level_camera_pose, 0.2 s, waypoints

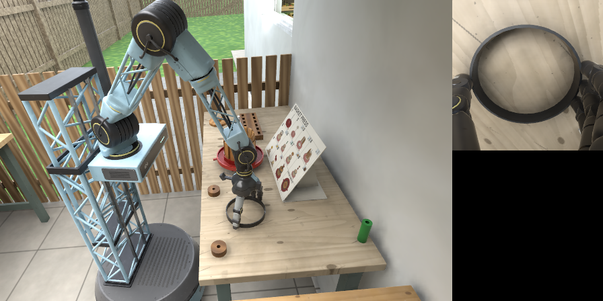R 32 798 801, 1 100 1, 45 -1 89, 152, tips 0 -93 176, 30 80 178, 0 87 179, -30 81 178. Base. Camera 829, -3 54 84, 100 6 0
R508700450501600501545499589152t500500500i500500500m500500500r500500500 B500500500

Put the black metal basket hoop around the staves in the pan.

R508690452501600502545498589142t500517506i500489502m500495502r500490502
